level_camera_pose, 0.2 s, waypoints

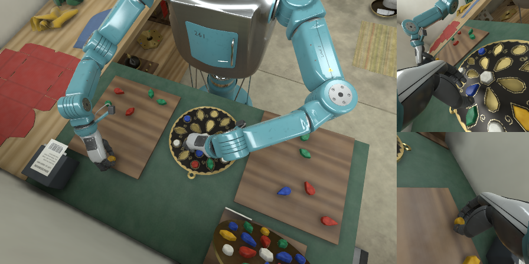R -363 700 209, 0 100 0, 16 0 -99, 18, tips 15 30 124, 21 63 125, 4 63 125. L -43 688 228, 0 100 0, 93 0 -37, 39, tips 15 -20 124, 21 -75 125, 4 -73 126. Base. Camera 732, -7 92 39, 100 7 0
R409675302500600500516500401018t500500500i500500500m500500500 L489672307500600500593500463039t500500500i500500500m500500500 B500500500

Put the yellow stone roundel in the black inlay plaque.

R412671304499600500519500402003t500506499i500495499m500496499 L497669302500600500597500476036t500498500i500502500m500501500
